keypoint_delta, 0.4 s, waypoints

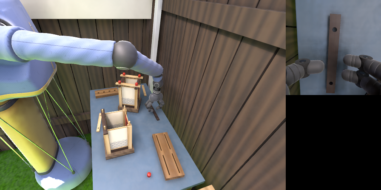R 134 810 889, -1 100 -1, -95 -1 -30, 32, tips 0 -28 158, 15 27 160, -15 26 160. Base. Camera 1626, 3 60 80, 100 -5 0

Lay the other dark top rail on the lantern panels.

R498525497499500500508502504t500500500i500500500m500500500 B500500500
